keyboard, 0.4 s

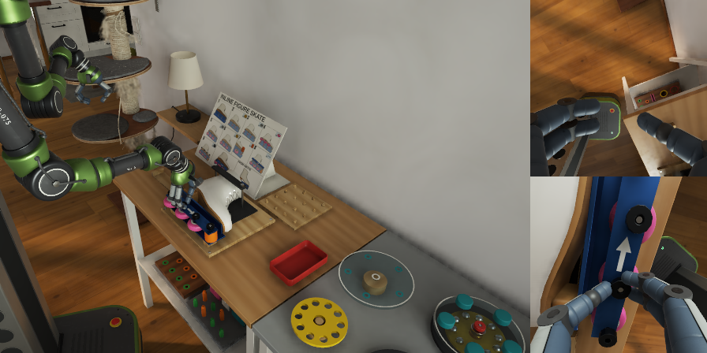R -248 856 1096, -3 100 -5, -52 -6 -85, 13, tips 0 -16 144, 12 12 145, -12 17 147. L -669 711 1554, 0 100 0, 98 0 22, 38, tips 0 28 129, 12 -27 131, -12 -27 130. Base. Camera 960, 2 56 83, 100 -3 0

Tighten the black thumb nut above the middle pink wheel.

R> a2 r30 w1 i1 q6 l1 z6 thumb 0 -30 14 index 0 20 8 middle 0 29 13
